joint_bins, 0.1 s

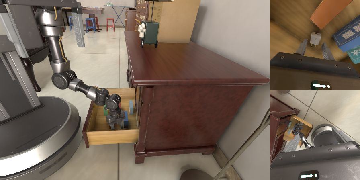R joints 133 -18 -121 76 -55 50 -172, 493 92 642, 0 0 -100, 0 -100 0, 110. L joints 1 -6 29 79 -3 -69 139, 401 352 53, 17 -4 -98, 25 97 0, 50. Torso joints 369. Camera 809 -21 720, -51 67 -55, 77 63 5

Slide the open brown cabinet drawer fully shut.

128 128 128 128 128 128 128 255 119 132 118 144 124 121 136 116 128
